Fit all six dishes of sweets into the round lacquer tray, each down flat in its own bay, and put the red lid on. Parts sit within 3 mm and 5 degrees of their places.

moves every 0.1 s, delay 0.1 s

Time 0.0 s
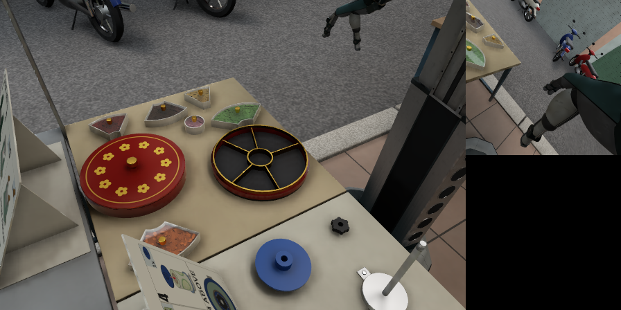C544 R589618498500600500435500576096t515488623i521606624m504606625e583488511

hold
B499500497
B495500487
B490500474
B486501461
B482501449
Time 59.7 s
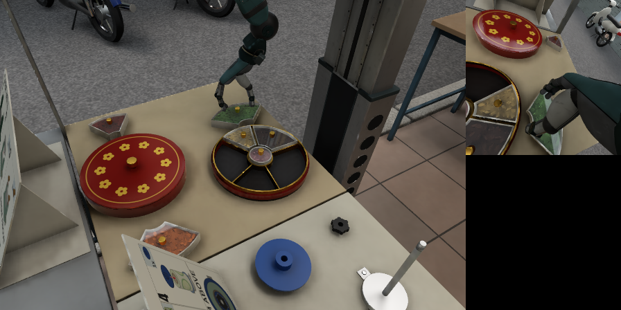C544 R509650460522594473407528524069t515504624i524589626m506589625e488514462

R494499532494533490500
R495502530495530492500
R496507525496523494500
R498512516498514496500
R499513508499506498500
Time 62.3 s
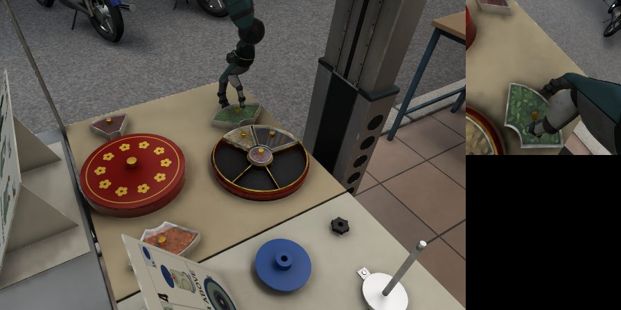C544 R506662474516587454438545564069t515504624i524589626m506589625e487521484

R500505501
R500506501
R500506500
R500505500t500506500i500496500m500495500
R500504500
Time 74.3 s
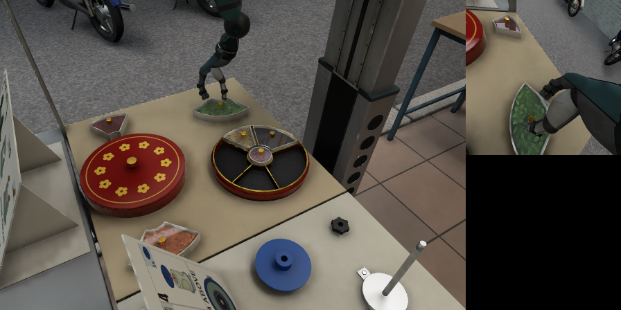C544 R491656480513594467418529550058t515510624i524583625m506584625e487515488

R509502489514469512500t500510500i500488500m500488500
R509506489515470512500t500509500i500488500m500488500
R507506490514474511500t500509500i499495500m500495500
R506506493510481508500t500502500i500496500m500495500
R504505495506489505500t500502500i500498500
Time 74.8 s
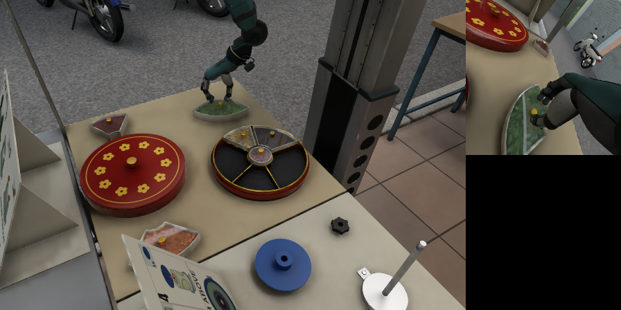C544 R494657477503600496400503507030t515524624i524569625m506569625e487522482

R502503498503495503500t500499500i500499500m500499500
Rt500505499i499498499m500499499
Rt500501500i500499500m500499500
Rt500504500i500497500m500497500
Rt500505499m500497499
Rt500501500i499500500m500500501
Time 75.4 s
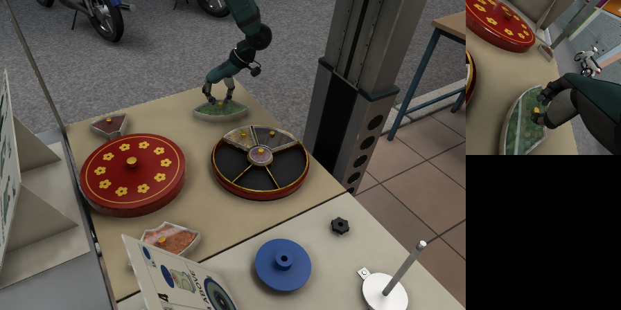C544 R495658476499600500400499500025t515526624i524566625m506566625e487525480

R501501500i500502500m500502500
R501503500t500498501m500502501
R501504500499501499500
R501504500
R501503500
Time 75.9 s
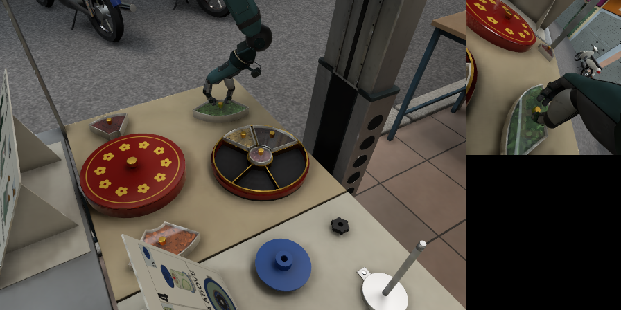C544 R495659476500600500400500501025t515527624i524567625m506567625e487526480

R501504500
R501504501
R501504501
R501504500t500506500i500495500m500495500
R500504500
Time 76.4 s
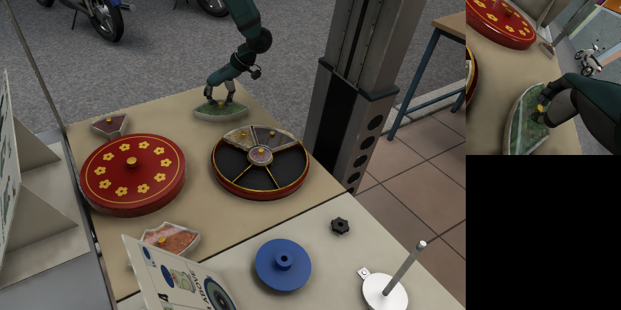C544 R496661476500600500400500502025t515527624i524567625m506567625e488528480

R500503500i500495500m500495500
Rt500505500i500495500m500495500
Rt500504500i500495500m500495500
Rt500505500i500495500m500494500
Rt500499500i500495500m500500499
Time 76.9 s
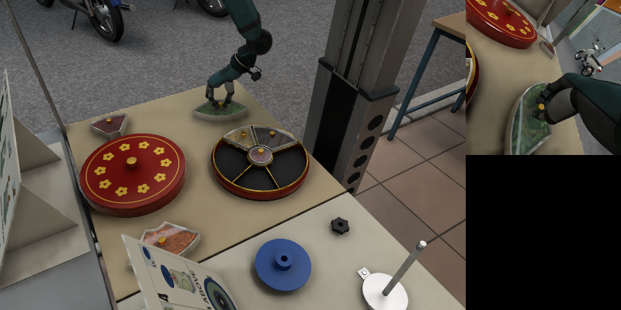C544 R496662476500600500400500501011t515534625i524559625m506560626e488529480

Ri500495500
Rt500504499i500499500m500497499
Rt501510498i499498499m500494499
Rt501515496i499496498m500492498
Rt501516495i498494497m499492497
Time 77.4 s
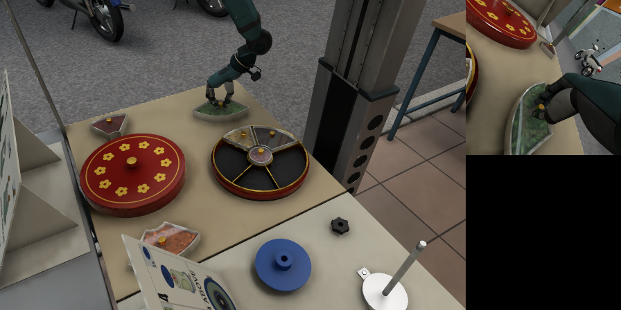C544 R496662476500600500400500502009t515534625i524556626m507559626e488529480

hold
R500495500
R500483500
R502471497500499500500t501510497i499496499m500494497
R508463490500496500500
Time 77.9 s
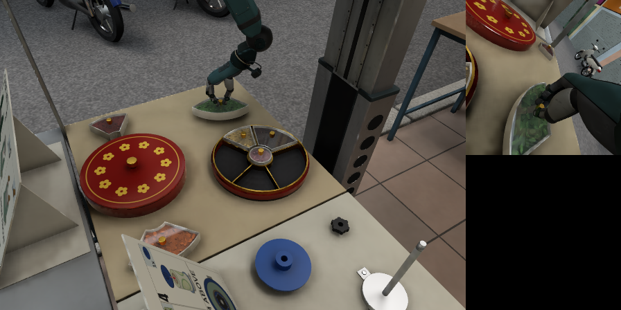C544 R496658476500600500400500501007t515536625i523556625m506559626e487527480

R516465479500492500500t501511496i499495498m500493496
R525475466500486500500t501513496i499494498m500492497
R532487456500481500500t501514495m500492496
R536495450499478500500i499494498
R538498448499475499500
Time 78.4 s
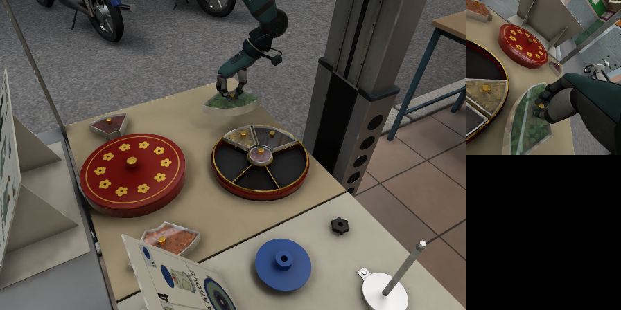C544 R507645461500600500402500479007t515536624i524556625m506559626e488517465

R539500447499473499500
R539500446499472500500
R539500446499471500500
R540500447499471499500
R540500447499472499500
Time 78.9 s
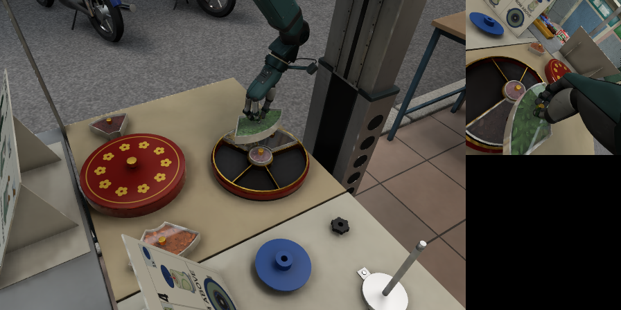C544 R526645435501600500423501436007t515536624i524556625m506559626e504520428

R538501449499475499500
R535503452499478499500
R530507462500483499500
R520512475500489499500
R511512487500494500500
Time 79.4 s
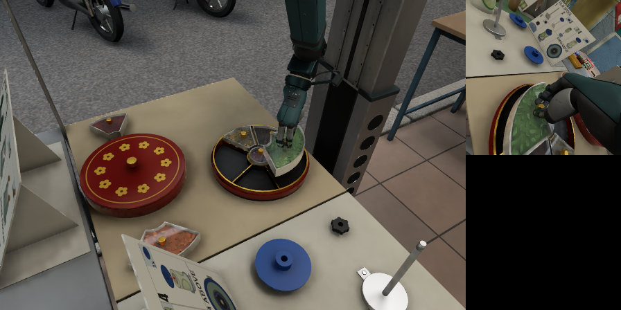C544 R542648413502600501452501412007t515536624i524556625m506559625e531516404

R504507495499498500500
R502502498t500513496m500491496
R501500499
hold
hold
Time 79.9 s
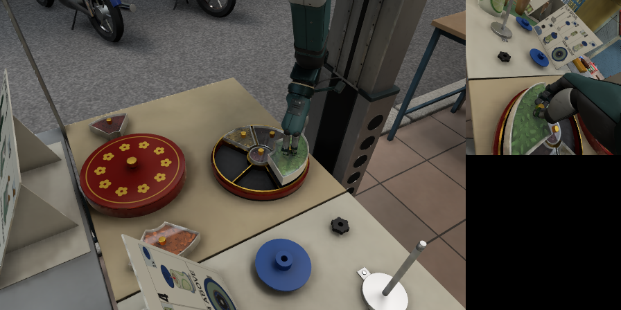C544 R544650411502600500455501411007t515535625i524556625m507558625e535519402

hold
R500501501
R500503502499499501500
R500505502
R500505502499499501500
R500504501
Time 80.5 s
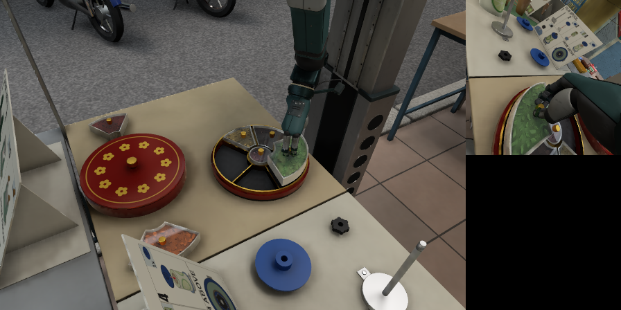C544 R544652411501600499456500410007t515535625i524556625m507558625e535521402

R500503501
R500503500
R501503500
R501503500
R501503500499499500500
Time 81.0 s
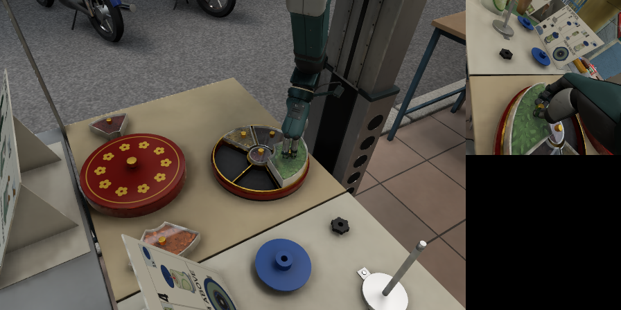C544 R544654412500600499456499410007t515535625i524556625m507558625e535523402

R501503499
R501503500
R500504500500500500500
R499505501
R499505501
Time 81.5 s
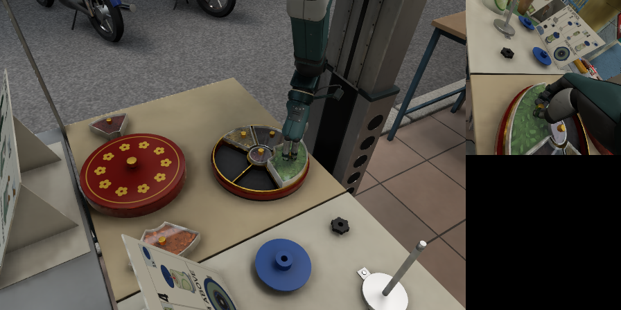C544 R544656411500600498457498410007t515535625i524556625m507558625e536525403

R500505500
R500504500
R500504500
R500505500
R500505500
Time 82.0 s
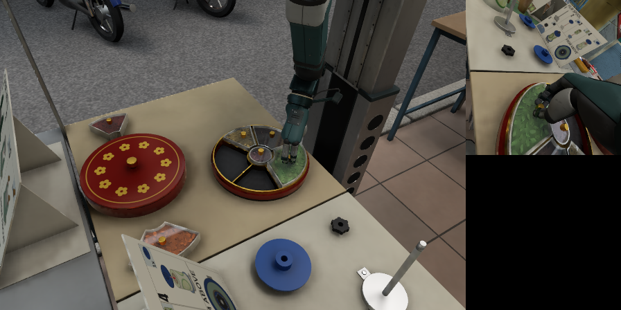C544 R544659411500600498457498410007t515535625i524556625m507558625e536528403

R500503500
Ri499495498m499490495
R500499500
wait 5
R500500500t500507498i499498499m500495498
Rt500501500i500500501m500499500
Rt500498500i500502500m500502500
Rt500496500i500504500m500504500
Rt500495499i500507499m500505499
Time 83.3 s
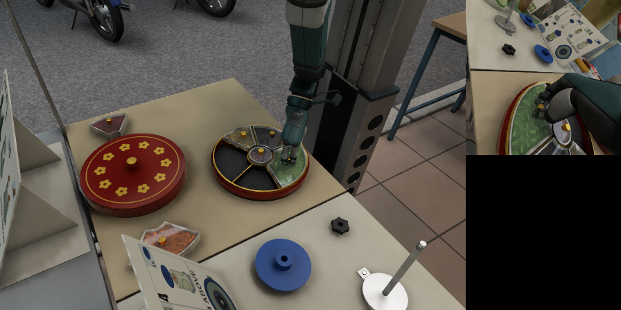C544 R544660411500600498457498410009t515534625i524557626m507559626e536529403

Rm500505500
R500500501t500498500m500501500
Ri500501500
R498494501500501500500t500489500i500512500m500511500
R494483502500503499500t500477500i500522501m500519500
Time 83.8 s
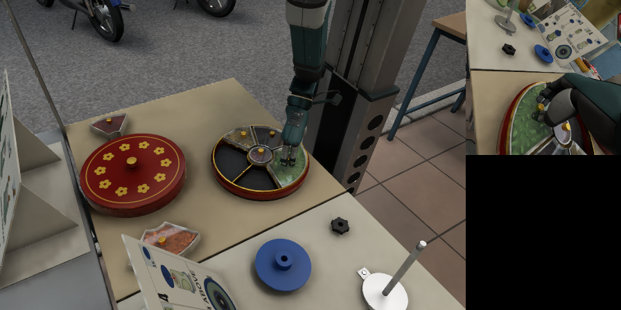C544 R544660411500600498457498410019t515529624i524564625m507564625e536529403

R484475505500510497500t500476500i500523500m500520500
R469473511500519495500t500484500i500516500m500516500
R455474515500525494500
R447475518500529493500
R444476520499530493500
